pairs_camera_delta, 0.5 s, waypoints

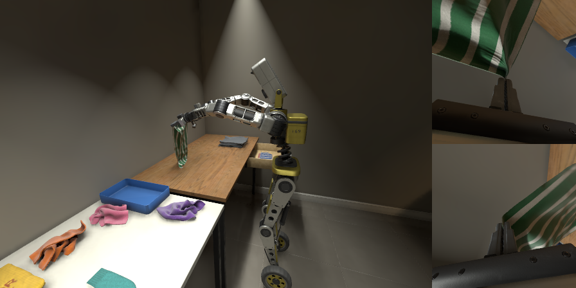R -226 -247 1523, -91 36 17, 39 91 14, 2. L -313 -139 1302, -85 30 42, -18 58 -79, 3. Base. Camera 1430, -3 -96 -29

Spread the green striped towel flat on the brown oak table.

R: position x=+65 y=+34 z=-13 rotation rx=-3.0 ry=+2.4 rz=-7.9 grip=+3 | L: position x=+64 y=+36 z=-14 rotation rx=-2.9 ry=+2.2 rz=-8.1 grip=-2 | base forward=+0 left=+0 turn_left=+0.0
